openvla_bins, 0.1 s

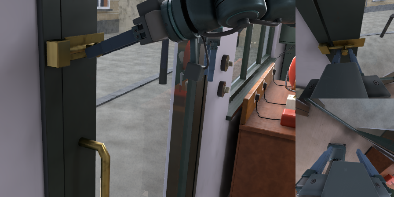R 194 -78 1080, -5 95 29, 2 -29 96, 80. L -81 -81 562, -84 23 49, 44 -24 86, 25. Camera 1442, 5 -95 -29

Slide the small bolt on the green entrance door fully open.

128 128 128 128 128 128 255 130 127 131 128 128 128 0
